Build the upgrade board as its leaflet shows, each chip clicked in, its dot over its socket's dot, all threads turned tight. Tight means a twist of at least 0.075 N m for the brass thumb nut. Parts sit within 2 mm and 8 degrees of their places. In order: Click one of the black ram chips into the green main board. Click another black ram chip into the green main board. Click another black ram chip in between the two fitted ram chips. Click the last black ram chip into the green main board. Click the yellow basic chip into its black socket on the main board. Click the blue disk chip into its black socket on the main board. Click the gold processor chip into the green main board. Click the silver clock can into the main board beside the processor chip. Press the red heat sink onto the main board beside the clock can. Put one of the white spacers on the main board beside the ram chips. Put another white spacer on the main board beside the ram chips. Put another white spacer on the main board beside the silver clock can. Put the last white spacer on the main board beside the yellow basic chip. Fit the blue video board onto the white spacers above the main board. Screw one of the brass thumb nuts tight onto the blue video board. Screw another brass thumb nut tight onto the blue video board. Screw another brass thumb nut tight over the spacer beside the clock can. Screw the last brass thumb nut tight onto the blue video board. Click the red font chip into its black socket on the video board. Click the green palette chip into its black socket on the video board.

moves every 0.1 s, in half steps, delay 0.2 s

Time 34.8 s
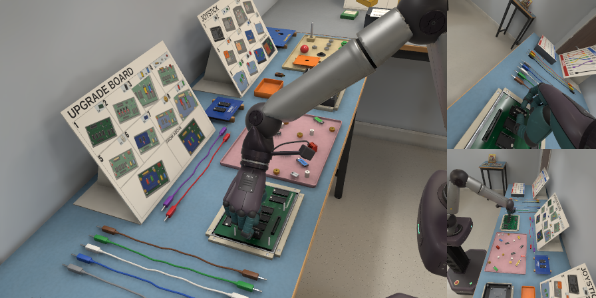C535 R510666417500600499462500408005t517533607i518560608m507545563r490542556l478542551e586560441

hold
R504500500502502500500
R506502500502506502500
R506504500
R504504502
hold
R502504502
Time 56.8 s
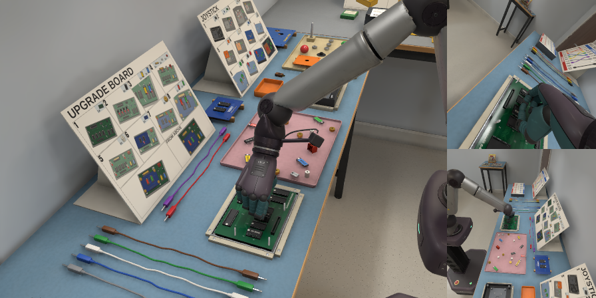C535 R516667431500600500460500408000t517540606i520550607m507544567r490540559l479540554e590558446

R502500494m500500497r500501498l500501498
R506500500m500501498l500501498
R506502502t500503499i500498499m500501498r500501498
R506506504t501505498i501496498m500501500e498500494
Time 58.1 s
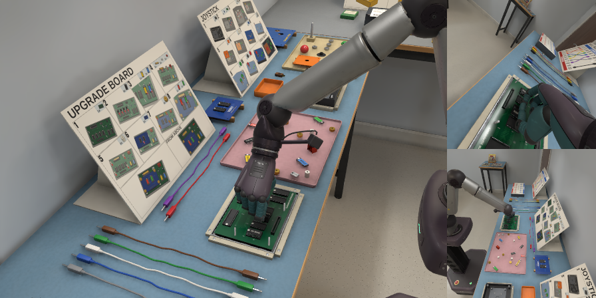C535 R516667430500600500460500408000t518540605i521550605m507545562r490543556l478542551e589559446

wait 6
R504520502
R504524502
R504526502
R504528502
hold
hold
hold
hold
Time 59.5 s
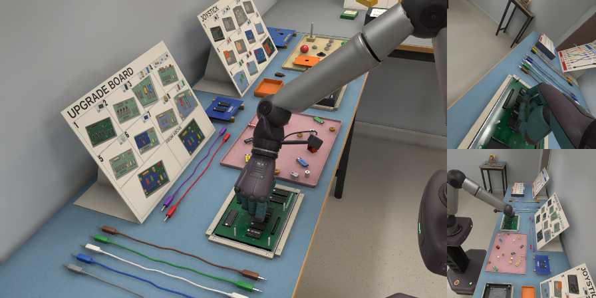C535 R516668430500600500460499408000t518540604i521550604m507545562r490543556l478542551e589559446

R504524502
R504522502
R504516502
R504510502
R504504502
R504496502
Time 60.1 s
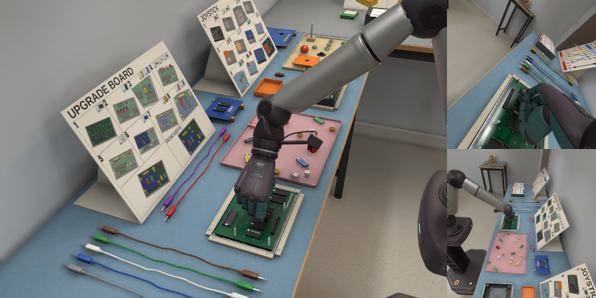C535 R516668430500600500460500408000t518540604i521550605m507545562r490543556l478542551e589559446

R504490500t500501500i499500500m500499503r500499502l500499501
R504484500t500493501i498508501m500498507r500499503l501499503
R504480500t500488501i498514501m500500508r500498508l501497506
R504478500t500488502i498514501m500501507r500499505l501498507
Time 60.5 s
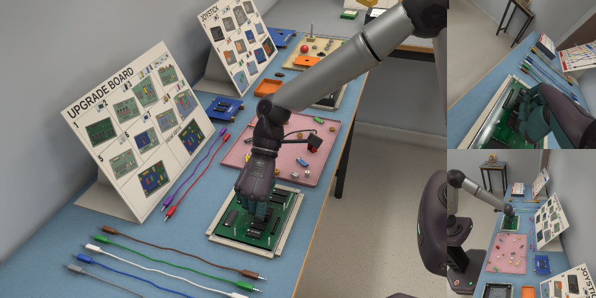C535 R516667430500600500460500408000t517539605i520552607m507544565r490542557l478541552e590558445

R504482502t500493501i498509501m500500506
R502488502r500500502
Rr500500502l500500502
Rr500500502
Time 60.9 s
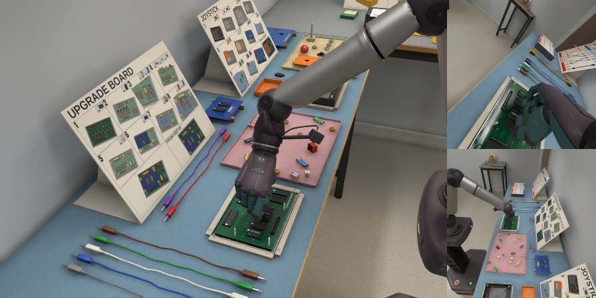C535 R516664430500600500460500408012t517528607i518565608m507544573r490541563l479539558e592557445

Rr500500502
hold
Rr500499501
hold
R504500502
R506504504
R506508508
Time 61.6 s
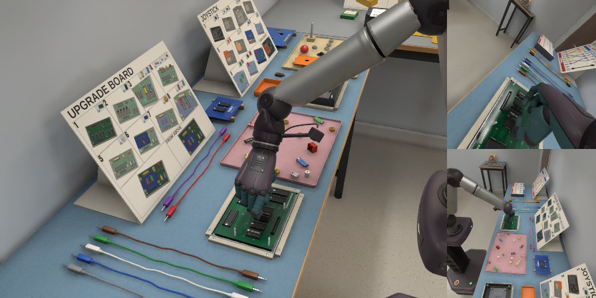C535 R516663430500600500460500408012t517528607i517566608m507543574r490540566l478539560e592557445

R509510509
R507510510500498500500
R506512506
R504514504
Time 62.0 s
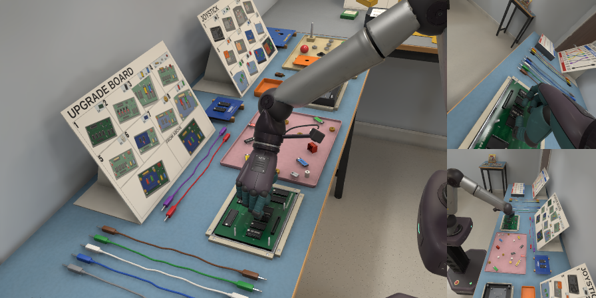C535 R517665431500600500460500408012t517528607i517566608m507543574r490540566l478539560e591558445

R504514502
R502514502
R502510500
R502508500
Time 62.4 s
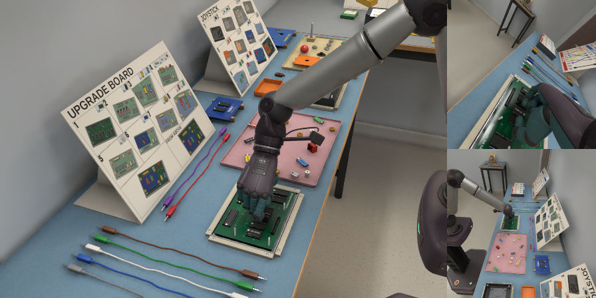C535 R517667432500600500461500408012t517528607i517566608m507543574r490540566l478539560e590558446

hold
hold
hold
Rt500505500i501495500
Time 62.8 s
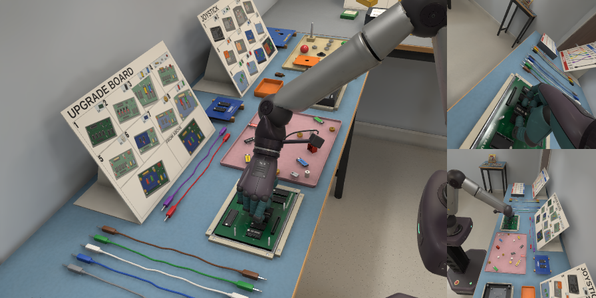C535 R517668432500600500461500408012t517528607i517566608m507543574r490540566l478539560e590559446

hold
Ri501495500
Ri500495500
Rt500501500i500495500
Rt500497499i500499499
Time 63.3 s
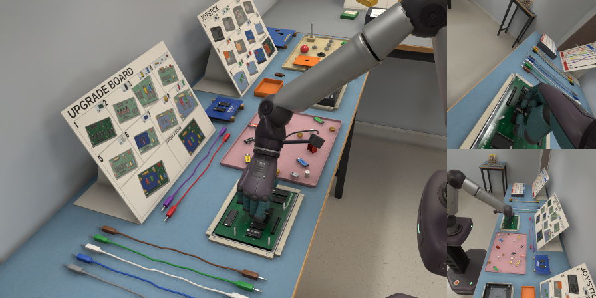C535 R517668432500600500461500408005t517532607i518561608m507543574r490540566l478539560e589559446

Rt500500498i500498498m500500499r500500499l501500499
Rt501502498i501497497m500500497r500500497l501500497
Rt501504498i501495498
Rm500500497r500500497
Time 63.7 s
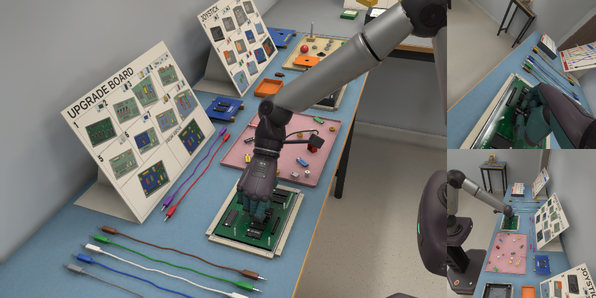C535 R517668432500600500461500408005t517532606i518560608m507543573r490540565l479539559e589559446

Rt500503499i501494498m500500497r500500497l501501497
Rm500500497
Rm500500497r500500497
Rt500503498m500500497r500501497l500500498
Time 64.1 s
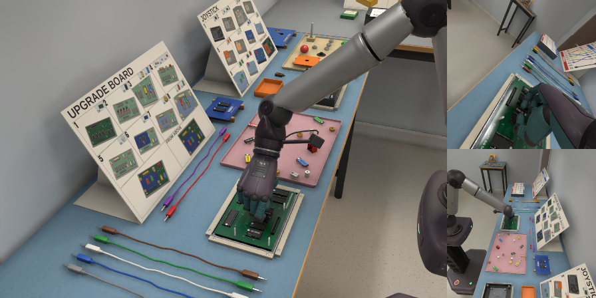C535 R517668432500600500461500408004t518533606i518560608m507544569r490540561l479540555e590559446

hold
R502494502m500500497r500501497l500500498
R502484502
R502470500
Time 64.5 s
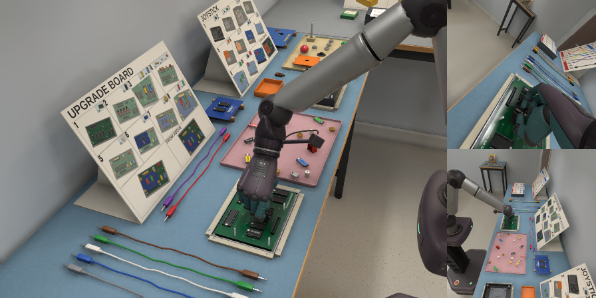C535 R517668432500600500461500408004t518533606i518560608m507544566r490541558l479540553e590559446

R500458498m500501498r500501499l500501499
R496462492
R493476488
R493500490500502500500m500501499r499501499l500501499
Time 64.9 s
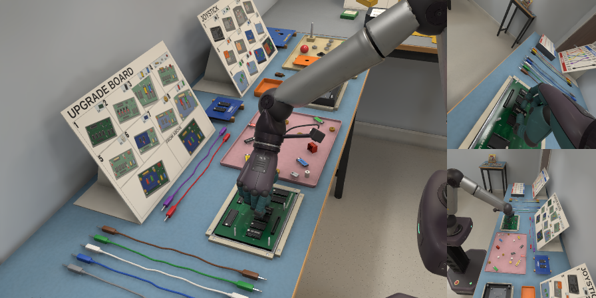C535 R517663431500600500461500408005t518533606i518560608m507544563r490542557l478541552e592557445

R496518492
R498524496
R500520498
hold
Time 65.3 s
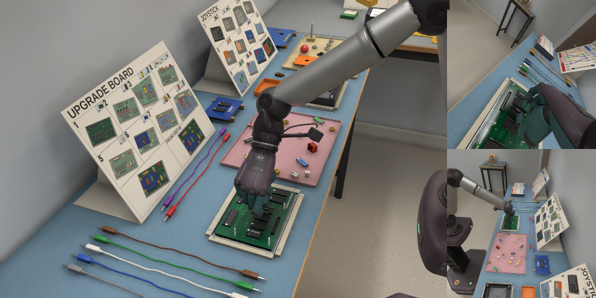C535 R515665430500600500460500408005t518533606i518560608m507545562r490542556l478542551e591558445

hold
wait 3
R504500502500498502500
hold
R504502502500496502500
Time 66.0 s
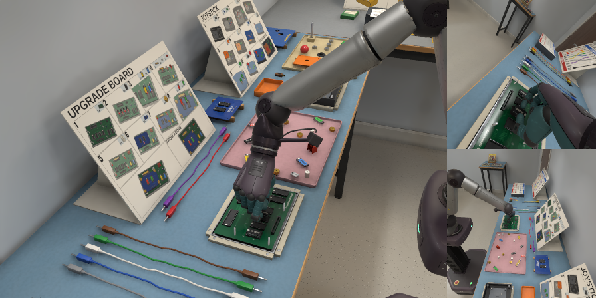C535 R515666430500600500460500408005t518533606i518560608m507545562r490542556l478542551e590558446

R502504502
hold
R502504502
hold
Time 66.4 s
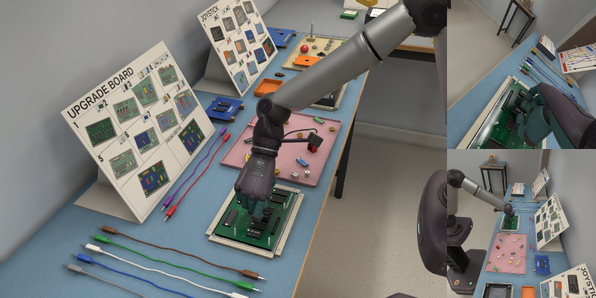C535 R515667430499600500462500408005t518533606i518560608m507545562r490542556l478542551e590559446

R504504500
hold
R502502500
hold
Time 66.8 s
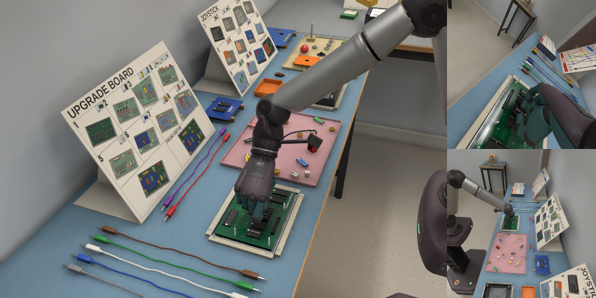C535 R515667430499600500462500407005t518533606i518560608m507545562r490542556l478542551e589559446

hold
Rt500502499i501497498
Rt500501500i500499500
Rt500498500i500502500
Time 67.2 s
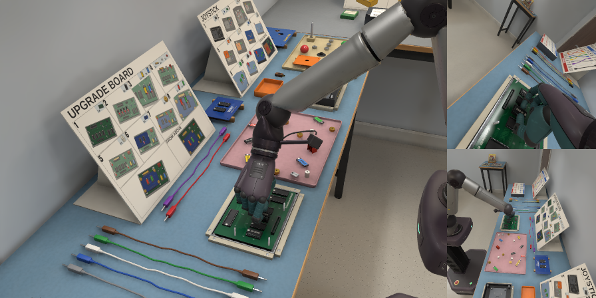C535 R515667430499600500462500407005t518533606i518560608m507545562r490542556l478542551e589559446

Rt500495501i499504500
hold
Rt500499500i500503500m500499503r500499502l500499502
Ri500502500m500498507r500499504l501497503
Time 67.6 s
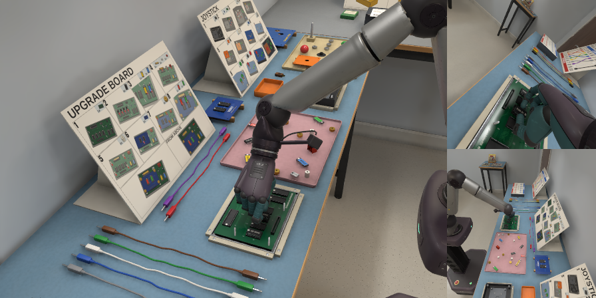C535 R515668430499600500462500407010t518529607i518563608m507545562r490542556l478542551e589559446

Rm500498508r501497505l501498505
R502496502m500499507r500499506l501499503
R502490502i500500499m499500505
R502486502r500501503l500500502
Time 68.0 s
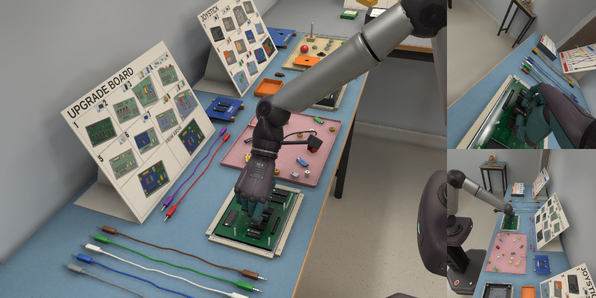C535 R515668430499600500462500407009t518530606i518565608m507543570r490540561l478539555e589559446

R502486502m500500502r500500502
R502488500r500500502
Rr500500502l501500502
hold
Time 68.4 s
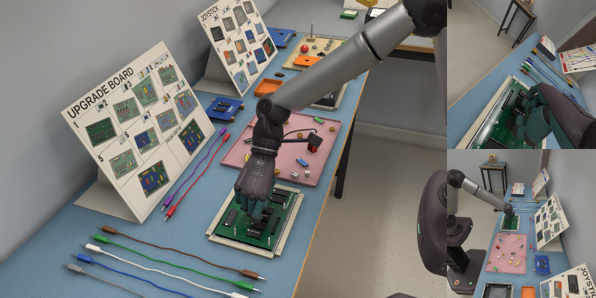C535 R515666430499600500462500407009t518530606i518565607m506543574r490540564l478539557e590558446

hold
Rl500500501
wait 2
R504494502498500498500t499505500i500495500
R504492504
Rt500504500
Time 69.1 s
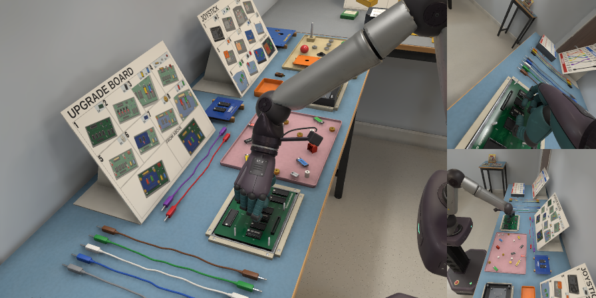C535 R515665430499600500462500407009t518530606i518565607m507543574r490540566l479539559e590558446

Ri500495500
R504502500t500501500
R504508500t500498500i501495500
R504512500t500496500i501495500
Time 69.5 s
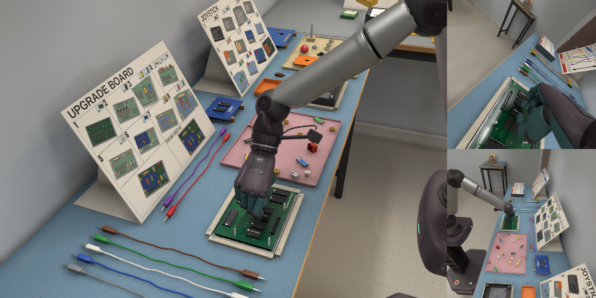C535 R516665430500600500462500407001t518535606i518558608m507543574r490540566l479539559e590558446

R502512502i501495500
R502510502t500499500i499500500
R502510500t500504499i500499499m500500499r500500499l500500499
R502510500t500504500i500498500m500501501r500499500l501500500
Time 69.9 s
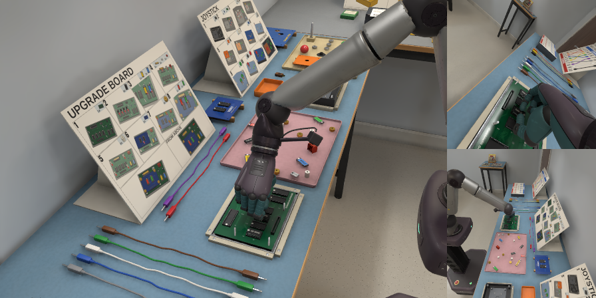C535 R516666430500600499462500407002t518531606i519553608m507543574r490540566l479539559e590559446

R502512500t500505500
R502514502t500501500i500500501r500500501l500500501
R504518502t500503498i500499499m500500499r500501499l500500499
Rt501505497i501497498m500500497r500500497l500500497
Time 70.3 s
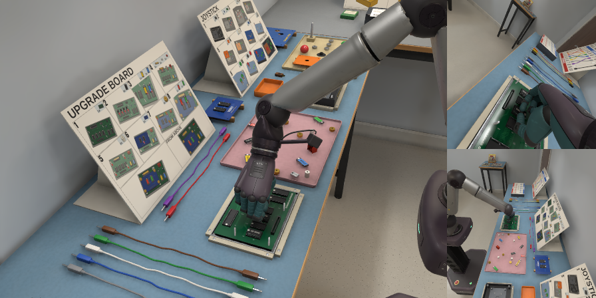C535 R516667430500600499462499408000t517534607i519552607m507544574r490540566l479539559e589559447

Rr500500497
Rm500500497r500500497
Rt500505497m500500497r500500497l501501498
Rm500500497l501501498
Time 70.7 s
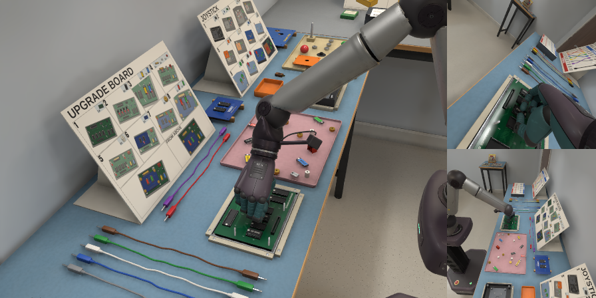C535 R515668430500600499462499408000t518534606i520553605m507544571r490540563l479539556e589559447

Rm500500497r500500497l501501498
R504508502m500500497r500500497l500500498
R504496502
R506482506502502500500m500500497r500501497l500500498e511492487
R507462512500504500500m500500497l500501498
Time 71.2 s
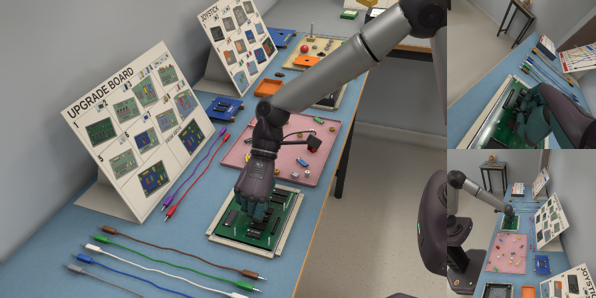C535 R515668430500600499462499408000t518534606i520553605m507544567r490540559l479540554e589559447

R510446529500512500500t500502499i499501501m500500499r500501499l500500499
R514442559500524500500t499493502i498511503m500500503r500500503l500500502
R519448587500534500500t499485503i497521503m500499507r500499504l500499505
R523458607500542500500t499484502i497522501m499500508r500499508
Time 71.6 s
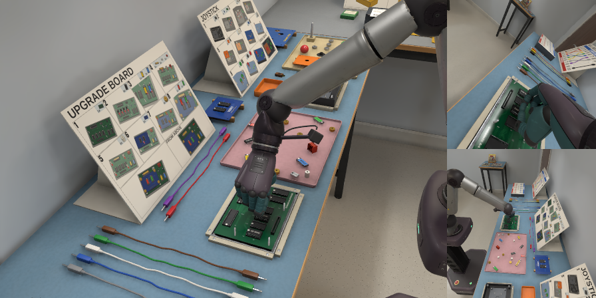C535 R517661434500600499457500410000t518537605i519552606m507544565r491541558l479540552e593557445

R523466615500546500500t499487502i498515500m499500506
R523476619500548500500t499494499r499501503l500500502
R525482621500548500500r499500502l500500502
R525486621500548500500r500500501
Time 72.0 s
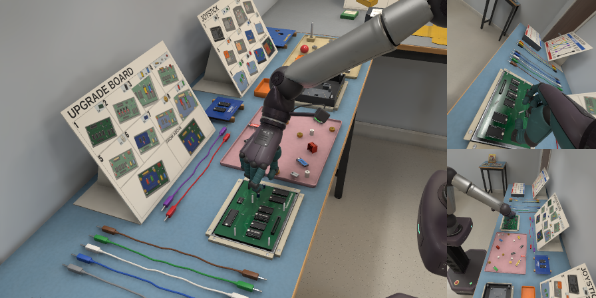C535 R519656449500600499439499421023t517521607i516574608m506544573r491540565l478540557e601554446

R525490621500548500500r500500501l500500502
R525494619502548500500
R525498621502548498500l501500501
R525502619502548500500e497504514
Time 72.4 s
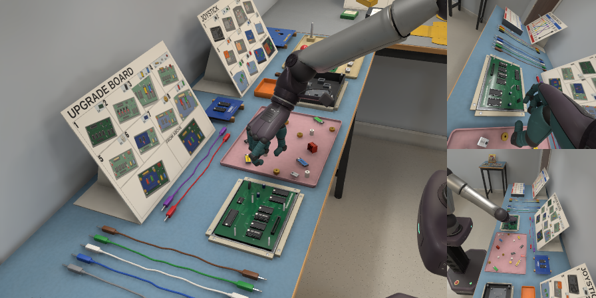C535 R523654469500600499420499440025t516520606i516575608m506544574r490540566l478539559e604553449

R525504621500548500500
R525508621500548500500
R525512621500548500500
R525518619502548500500
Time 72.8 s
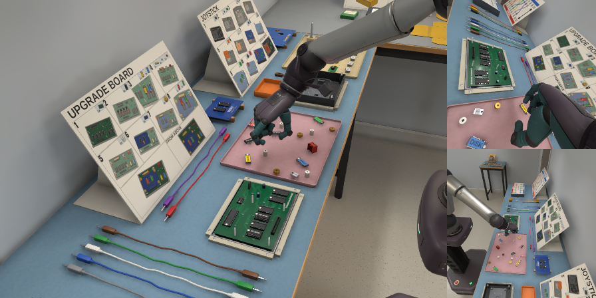C535 R527654490500600499406500467025t516520606i516575608m506544574r490540566l479539560e603553452

R525526615502546500500
R525532609502544500500
R520540591500538500500
R514546567500528500500
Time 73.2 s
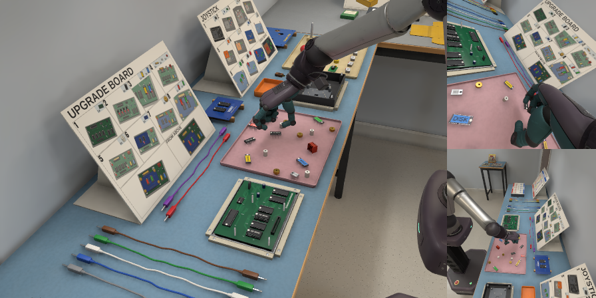C535 R531657507500600499401500490025t516520606i516575608m506544574r490540566l479539560e601556457

R511544541502518500500
R507534520502508500500
R504522506
hold
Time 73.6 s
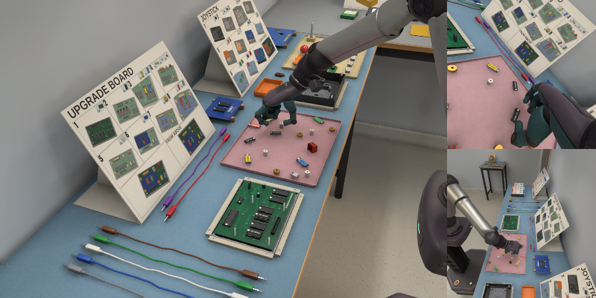C535 R533665518500600499400500506025t516520606i516575608m506544574r490540566l479539560e598559462

hold
hold
hold
hold
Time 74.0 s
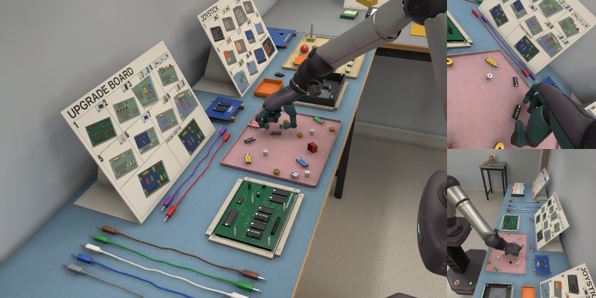C535 R533667518500600500400500506025t516520606i516575608m506544574r490540566l479539560e598560463

hold
R500498498
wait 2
R500500498
R500506498
R500510496
R502514498
R502514498
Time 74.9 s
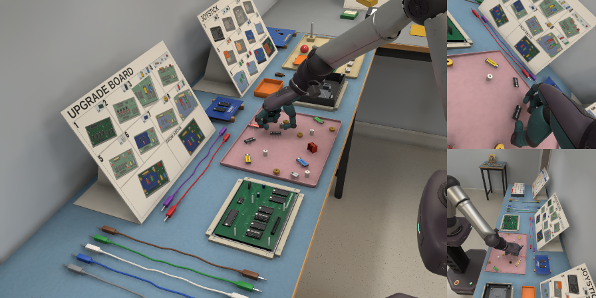C535 R533668518500600500400500506025t516520606i516575608m506544574r490540566l479539560e597560463

R502514500
R502514500
R502510500
R502506500
